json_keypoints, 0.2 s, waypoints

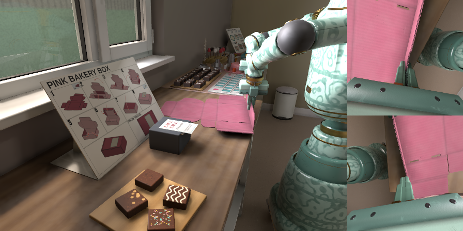R 396 -88 95, 0 17 -99, 100 0 0, 0. L 399 86 47, -2 -18 -98, -100 -1 2, 3. Base. Camera 532 1109 425, 19 -90 -39, -98 -20 0
{"right": {"points": [395.8, -107.9, 213.3, 385.6, -87.6, 95.1, 405.6, -87.7, 95.0]}, "left": {"points": [401.9, 107.9, 164.8, 387.9, 85.8, 47.1, 410.5, 86.0, 46.6]}, "base": [0.0, 0.0, 0.000]}

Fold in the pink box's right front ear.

{"right": {"points": [384.4, -118.6, 188.9, 373.9, -98.4, 70.6, 393.9, -98.3, 70.6]}, "left": {"points": [402.4, 107.0, 163.8, 389.1, 85.7, 46.0, 409.3, 85.8, 45.5]}}
